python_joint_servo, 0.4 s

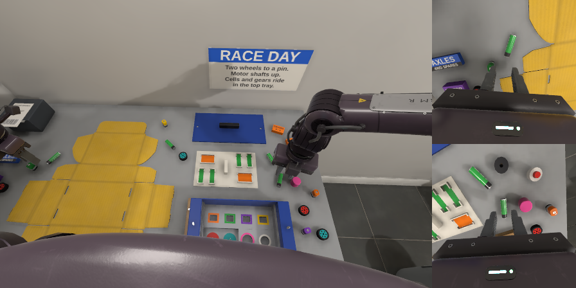R joints 101 40 -125 112 -61 -2 -9, 414 -175 58, 0 0 -100, -21 -98 0, 29. L joints 107 83 -131 64 -69 12 -118, 361 656 65, -1 0 -100, -19 -98 0, 30. Torso joints 723. Base. Head 7 57. Camera 125 11 641, 54 6 -84, 12 -99 0
right.servo_j([1.769, 0.701, -2.179, 1.953, -1.067, -0.029, -0.163])
right.gripper.move(0.029)
left.servo_j([1.863, 1.455, -2.278, 1.126, -1.207, 0.203, -2.065])
left.gripper.move(0.030)
torso.move(0.723)
base.move(0.000, 0.000, 0.000)
head.move(0.121, 0.994)

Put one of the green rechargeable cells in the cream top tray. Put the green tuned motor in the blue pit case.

right.servo_j([1.766, 0.699, -2.179, 1.952, -1.065, -0.030, -0.163])
left.servo_j([1.689, 1.389, -2.190, 0.937, -1.166, 0.301, -2.049])
